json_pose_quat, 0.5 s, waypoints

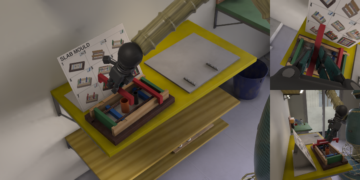R 724 227 185, 47 -4 -88, -7 -100 0, 16. Base. Camera -64 958 1141, 50 -54 -68, -77 -63 -7
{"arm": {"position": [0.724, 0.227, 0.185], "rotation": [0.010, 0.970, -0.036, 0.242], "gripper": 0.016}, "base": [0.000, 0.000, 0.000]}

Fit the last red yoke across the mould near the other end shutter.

{"arm": {"position": [0.726, 0.263, 0.140], "rotation": [0.010, 0.982, -0.066, 0.176], "gripper": 0.000}}
